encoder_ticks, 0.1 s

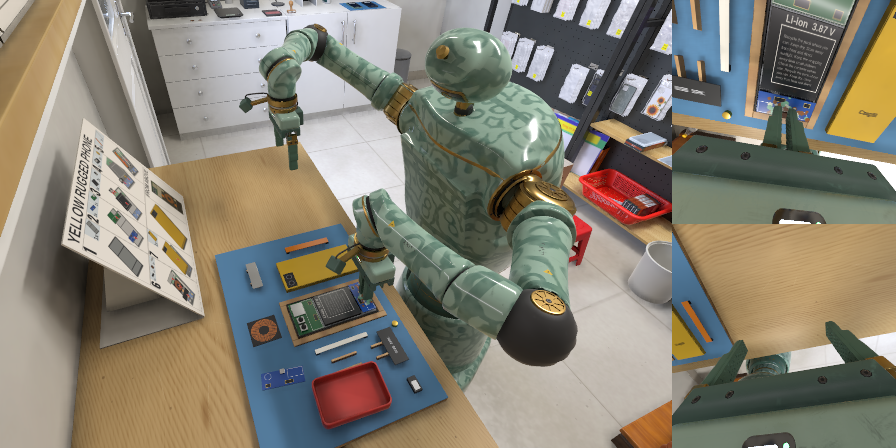R joints 140 51 -105 113 -103 113 -157, 467 -228 149, 0 0 -100, 0 -100 0, 110. L joints 119 47 -98 128 130 -103 113, 423 170 37, 0 0 -100, 0 -100 0, 8. Torso joints 188. Base. Camera 686 597 667, -30 -68 -67, -92 38 3
3639,2624,855,3339,875,3339,265,110,3400,2580,931,3509,3527,872,3338,8,188,0,0,2048

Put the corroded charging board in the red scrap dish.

3639,2623,855,3339,875,3339,266,110,3452,2601,922,3488,3580,856,3388,0,188,0,0,2048
